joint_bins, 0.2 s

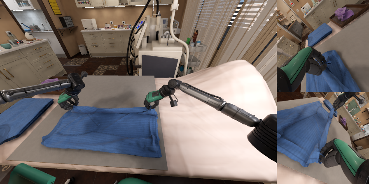R joints 75 19 -81 70 100 -58 -61, 524 56 854, 10 4 -99, -17 99 2, 3, tips 16 42 121, 21 61 124, 4 60 124, -13 58 122, -28 59 109. L joints 92 85 -101 110 52 -101 131, 394 511 906, 4 7 -100, 23 -97 -5, 1, tips 16 -41 122, 21 -57 125, 4 -57 124, -13 -53 122, -28 -55 109. Torso joints 262. Base. Head 15 35. Camera 131 23 1324, 73 21 -65, 26 -97 -3

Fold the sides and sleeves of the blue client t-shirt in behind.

124 144 124 158 112 145 139 0 128 128 128 128 128 128 128 128 128 128 128 128 128 128 128 122 145 126 150 119 135 141 0 128 128 128 128 128 128 128 128 128 128 128 128 128 128 128 128 128 128 128 128 128
